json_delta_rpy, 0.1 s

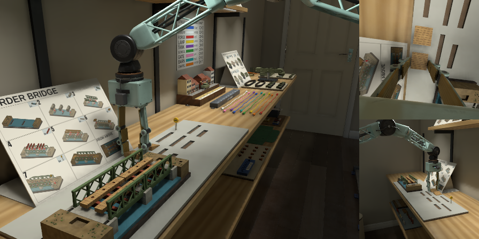R 1042 241 41, -1 -1 -100, -100 2 1, 66. Camera 490 1019 430, 42 -86 -29, -90 -44 0

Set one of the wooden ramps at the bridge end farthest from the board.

{"arm": {"position": {"x": -0.6, "y": -0.1, "z": -0.7}, "grip": 0.30}}
